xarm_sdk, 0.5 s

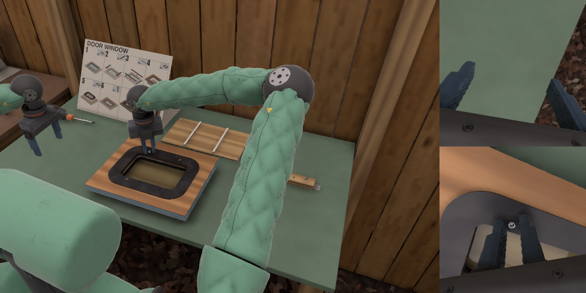R 724 78 70, 1 0 -100, 37 -93 1, 17. L 642 395 122, 0 0 -100, -98 22 0, 88. Base. Camera -175 -299 870, 76 11 -64, 14 -99 1
right.set_servo_cartesian([723.8, 77.9, 69.7, 179.6, -0.3, 21.9])
right.set_gripper_position(131)
left.set_servo_cartesian([642.4, 395.0, 121.7, 179.7, 0.0, -102.7])
left.set_gripper_position(678)
base.move(0.0, 0.0, 0.0)

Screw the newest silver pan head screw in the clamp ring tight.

right.set_servo_cartesian([723.4, 78.9, 69.0, 179.8, 0.1, 82.6])
left.set_servo_cartesian([641.9, 395.7, 121.6, 179.7, 0.0, -102.7])
